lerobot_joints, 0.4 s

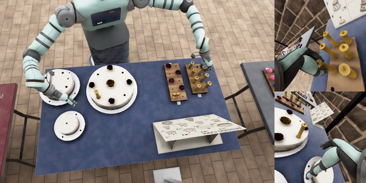R joints 42 65 2 94 118 -103 18, 550 -362 195, -7 11 -99, 81 59 1, 81, tips 13 -10 103, 18 89 104, 3 90 105. L joints 53 83 -43 82 78 -67 70, 604 523 107, 0 0 -100, -86 -50 0, 19, tips 13 -23 105, 18 -54 105, 4 -55 105. Torso joints 152. Base. Camera 991 -172 1117, -35 19 -92, 37 93 5
{"right_j1.pos": 42.0, "right_j2.pos": 64.7, "right_j3.pos": 2.2, "right_j4.pos": 93.6, "right_j5.pos": 117.7, "right_j6.pos": -103.0, "right_j7.pos": 17.7, "right_grip.pos": 100, "right_thumb_x.pos": 12.7, "right_thumb_y.pos": -10.4, "right_thumb_z.pos": 103.3, "right_index_x.pos": 17.8, "right_index_y.pos": 89.0, "right_index_z.pos": 104.3, "right_middle_x.pos": 3.4, "right_middle_y.pos": 89.7, "right_middle_z.pos": 105.3, "left_j1.pos": 52.9, "left_j2.pos": 82.9, "left_j3.pos": -42.6, "left_j4.pos": 82.1, "left_j5.pos": 77.7, "left_j6.pos": -66.8, "left_j7.pos": 70.1, "left_grip.pos": 23, "left_thumb_x.pos": 12.9, "left_thumb_y.pos": -23.4, "left_thumb_z.pos": 104.7, "left_index_x.pos": 18.0, "left_index_y.pos": -54.3, "left_index_z.pos": 105.4, "left_middle_x.pos": 3.8, "left_middle_y.pos": -55.0, "left_middle_z.pos": 105.3, "t1.pos": 151.8, "forward.pos": 0.0, "left.pos": 0.0, "turn_left.pos": 0.0}

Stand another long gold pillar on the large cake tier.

{"right_j1.pos": 42.0, "right_j2.pos": 64.7, "right_j3.pos": 2.1, "right_j4.pos": 93.5, "right_j5.pos": 117.7, "right_j6.pos": -103.0, "right_j7.pos": 17.7, "right_grip.pos": 100, "right_thumb_x.pos": 12.6, "right_thumb_y.pos": -10.3, "right_thumb_z.pos": 103.3, "right_index_x.pos": 17.8, "right_index_y.pos": 89.0, "right_index_z.pos": 104.3, "right_middle_x.pos": 3.4, "right_middle_y.pos": 89.6, "right_middle_z.pos": 105.3, "left_j1.pos": 52.9, "left_j2.pos": 82.9, "left_j3.pos": -42.6, "left_j4.pos": 82.1, "left_j5.pos": 77.8, "left_j6.pos": -66.8, "left_j7.pos": 70.1, "left_grip.pos": 0, "left_thumb_x.pos": 12.8, "left_thumb_y.pos": -28.1, "left_thumb_z.pos": 103.5, "left_index_x.pos": 18.0, "left_index_y.pos": -50.2, "left_index_z.pos": 105.1, "left_middle_x.pos": 3.8, "left_middle_y.pos": -50.0, "left_middle_z.pos": 105.3, "t1.pos": 151.8, "forward.pos": -0.1, "left.pos": 0.0, "turn_left.pos": 0.0}
